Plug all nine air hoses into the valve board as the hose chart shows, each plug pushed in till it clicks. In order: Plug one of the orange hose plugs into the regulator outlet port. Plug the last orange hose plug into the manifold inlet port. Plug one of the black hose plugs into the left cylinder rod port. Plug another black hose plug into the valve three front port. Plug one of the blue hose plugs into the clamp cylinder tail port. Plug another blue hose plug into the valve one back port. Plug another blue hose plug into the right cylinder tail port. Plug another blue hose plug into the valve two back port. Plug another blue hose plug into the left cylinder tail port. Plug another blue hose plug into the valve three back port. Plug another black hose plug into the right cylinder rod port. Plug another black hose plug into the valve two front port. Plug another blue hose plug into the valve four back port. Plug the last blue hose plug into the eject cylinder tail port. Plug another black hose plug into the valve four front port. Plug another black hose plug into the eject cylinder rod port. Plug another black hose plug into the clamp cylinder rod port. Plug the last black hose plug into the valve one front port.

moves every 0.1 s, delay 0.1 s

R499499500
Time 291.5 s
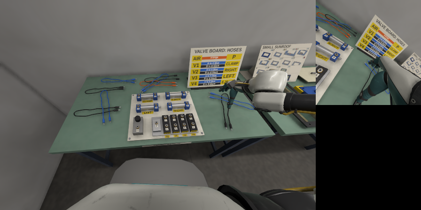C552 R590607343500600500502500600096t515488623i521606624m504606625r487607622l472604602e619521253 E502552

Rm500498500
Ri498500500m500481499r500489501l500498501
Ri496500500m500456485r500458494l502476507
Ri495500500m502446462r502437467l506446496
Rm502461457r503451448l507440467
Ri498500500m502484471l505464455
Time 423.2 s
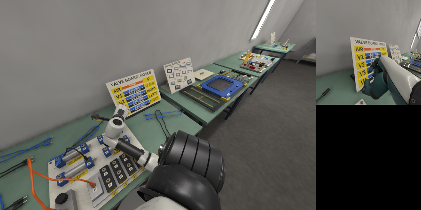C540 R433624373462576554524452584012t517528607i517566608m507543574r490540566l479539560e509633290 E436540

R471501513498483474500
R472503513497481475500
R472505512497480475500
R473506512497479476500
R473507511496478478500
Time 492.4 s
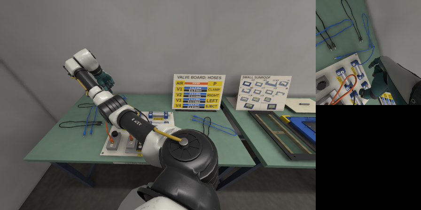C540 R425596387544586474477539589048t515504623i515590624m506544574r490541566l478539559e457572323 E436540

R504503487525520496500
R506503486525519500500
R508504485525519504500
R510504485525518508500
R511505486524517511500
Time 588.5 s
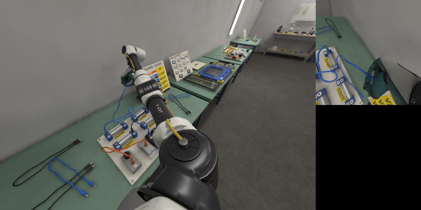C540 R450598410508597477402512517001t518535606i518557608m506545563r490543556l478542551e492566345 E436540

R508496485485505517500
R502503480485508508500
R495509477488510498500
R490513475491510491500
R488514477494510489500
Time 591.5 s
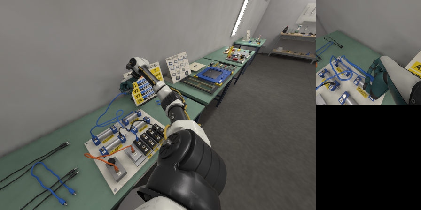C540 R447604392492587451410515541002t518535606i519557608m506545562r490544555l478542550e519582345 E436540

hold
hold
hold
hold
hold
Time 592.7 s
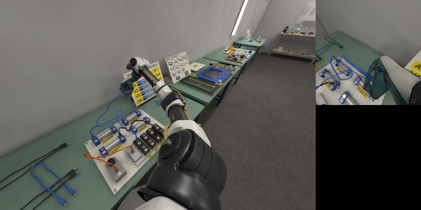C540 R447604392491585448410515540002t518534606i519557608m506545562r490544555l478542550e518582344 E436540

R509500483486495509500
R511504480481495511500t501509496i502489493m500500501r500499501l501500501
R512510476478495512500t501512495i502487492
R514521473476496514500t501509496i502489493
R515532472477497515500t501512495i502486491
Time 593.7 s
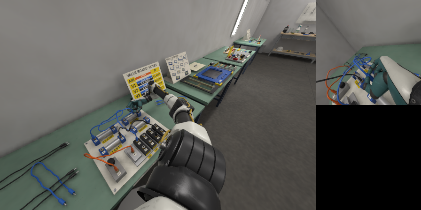C540 R457628371474537411404500528002t519534606i518557608m506545563r490543556l478542551e527591339 E436540

R497519472499497500500t500509496
R497507472498496501500
R498501478498496501500m500500501
R499498488i502490494
hold
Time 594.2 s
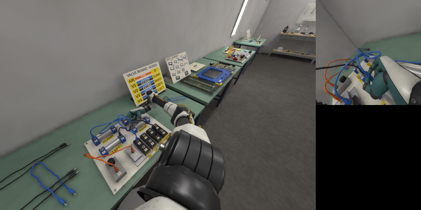C540 R455639360479534409403500523002t519534606i518557608m506545562r490544556l478542551e530597336 E436540

hold
hold
hold
hold
R499499499
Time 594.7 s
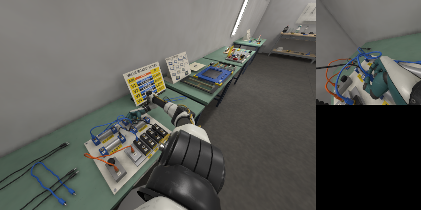C540 R455639359479534408403500522002t519534606i518557608m506545563r490544556l478542551e530597335 E436540

hold
hold
hold
hold
R498501497
R496505497
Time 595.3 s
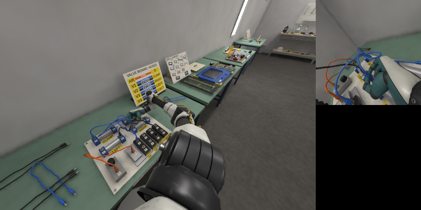C540 R455639359479534408403500522002t519534606i518557608m506545563r490544556l478542551e530597335 E436540

R497506497
R499506498
R501504499
R501502499
R501501500
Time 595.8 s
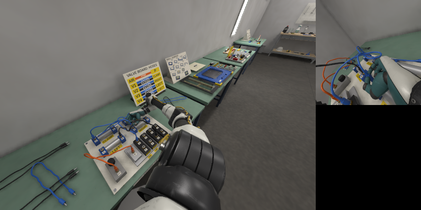C540 R454643359479534408403500522002t519534606i518557608m506545563r490544556l478542551e527600334 E436540

R502499500
R503499501t500510496i502489493
R503499502t501512494i503487491
R504499503t501514493i503484489
R504499504t501517492i504483488
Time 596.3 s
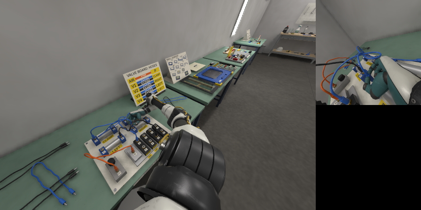C540 R455643360479534408403500522002t518534606i518557608m506545563r490544556l478542551e526600335 E436540

R502501501t502519490i504481486
R500502498t502520488i504479484
hold
Rt502520488
hold
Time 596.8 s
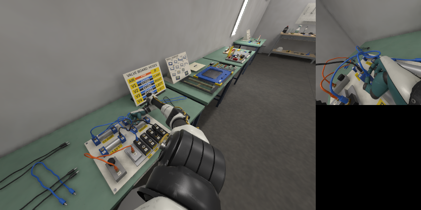C540 R455644361479534408402499522001t518535606i519557608m506545563r490544556l478542551e524600335 E436540

hold
R502502498
R503504497
R503506497
R502506498
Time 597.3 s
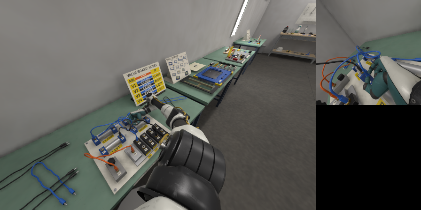C540 R456644360479534408402499522001t518535606i519557608m506545563r490544556l478542551e524600335 E436540

R503507498
R503507498
R504508498
Rt501520487i504479485
R504507499
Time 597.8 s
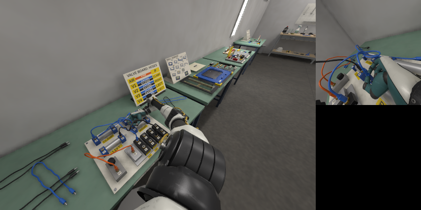C540 R456646361479534408402499522001t520535605i519558608m506545563r490544556l478542551e523601335 E436540

R504507500
R503508500
R501507500
R502505499
R502506498
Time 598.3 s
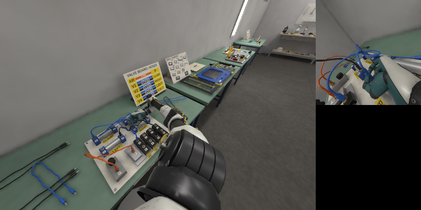C540 R456647361479534408402499522000t520536605i519558608m506545563r490544556l478542551e521601335 E436540

R503506498
R503507497
R504507498
hold
R503505499
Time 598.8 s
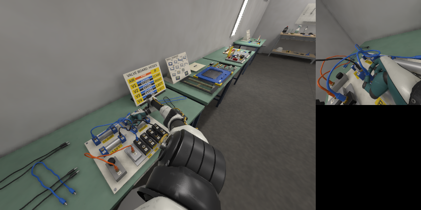C540 R456647361479534408402498522000t521536604i519558608m506545563r490544556l478542551e521601335 E436540

R503504499
hold
R503503499
hold
hold
R502501498t500510495i502488493
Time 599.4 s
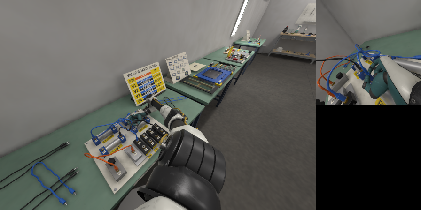C540 R456647361479534408402499522000t521536604i519558608m506545563r490544556l478542551e522601335 E436540

R500499498t501500500i500499500
R500498498t500498500i499502500
Rt499496501i498503500
R501497499t498492500i499507499m500499503r500499502l500499501
R501496502t497492501i498507499m500499507r501497504l501497503
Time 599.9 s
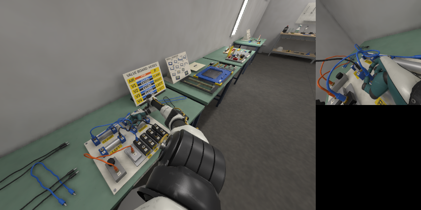C540 R456647360479534408402500522006t521533605i519562609m506545563r490544556l478542551e523601334 E436540

R502493506t497497501i498504499m500498507r500498507l500499504
R502491509m500500506r500500504l500499503
R503490509i500499500m500500504r500500502l500501504
R502491505m500501503r500500502l501499504
R502493503m500500502l501499504
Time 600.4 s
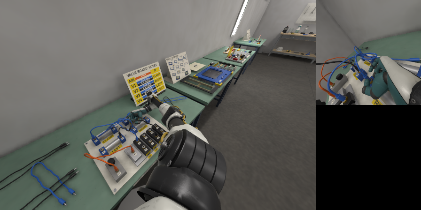C540 R457644365479534408403500522012t517528606i517567608m506543572r490541562l478540557e519599336 E436540

R502494501r500500502
R501495499r500500502
hold
Rr500499501
Rr500499501
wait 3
R500498497
hold
hold
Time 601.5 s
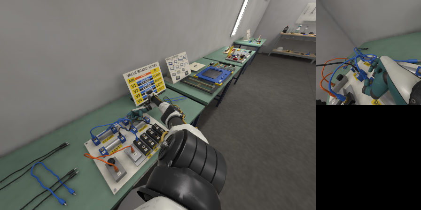C540 R457643366479534408402500522012t517528606i517566608m506543574r490540566l479539560e518597337 E436540

hold
R503494502501501499500t499489501i499511500
R507490508t498483509i498521513
R512485514502502500500t498481515i498517515
R515480518502503500500t499487513
R516477519503503498500i500504504
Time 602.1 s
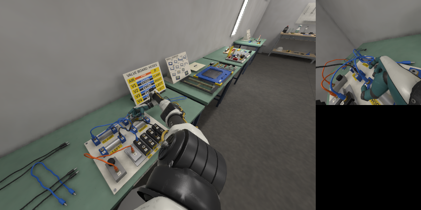C540 R461639371477536410403500525041t516509619i515587622m506543574r490540566l479539560e518595338 E436540

R514476518504504498500
R512478513504504498500t500499501
R509483508503503499500
R505490503
R501495499500501500500
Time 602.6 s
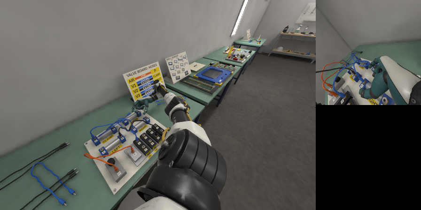C540 R467630380473542413405501530047t515505623i515590624m506543574r490540566l479539560e522588342 E436540

hold
hold
hold
B499498501
B496496502
B493493504
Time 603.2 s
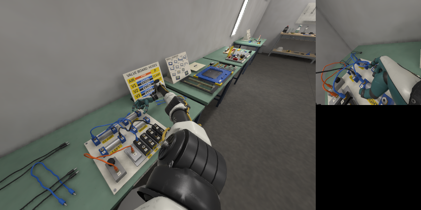C540 R467629380472541413405501531047t515505623i515590624m506543574r490540566l479539560e523587342 E436540

B491489506
B488486508
B485484510
B483481512
B482479512
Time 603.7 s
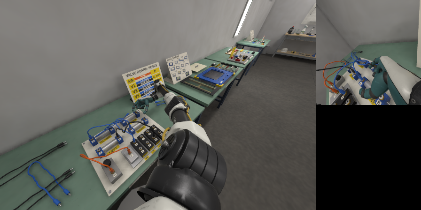C540 R467630380472541413405501531047t515505623i515590624m506543574r490540566l479539560e523587342 E436540

R500497497 B480476514
B478475515
B476473516
B475471517
B475470517
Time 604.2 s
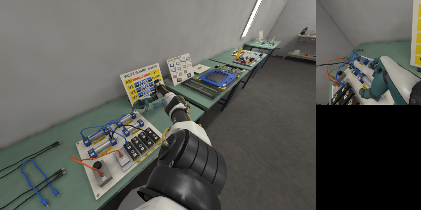C540 R467629380472541413405501531047t515505623i515590624m506543574r490540566l479539560e523587342 E436540

B473469518
B473470518
B473469518
B473468519
B473468518
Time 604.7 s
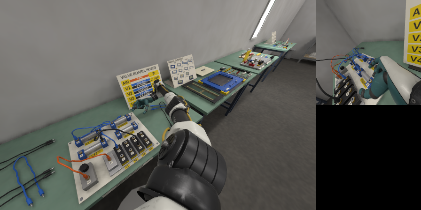C540 R467629380472541413405501531047t515505623i515590624m506543574r490540566l479539560e523587342 E436540

B473470518
B475471517
B476472516
B477474515
B478475515
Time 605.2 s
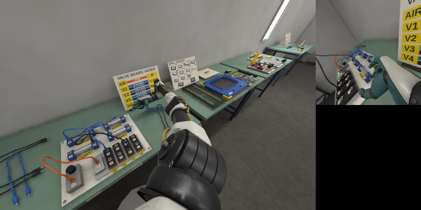C540 R466629380472541413405501531047t515505623i515590624m506543574r490540566l479539560e523587342 E436540

B481478513
B483480512
B485482510
B487485509
B489489507
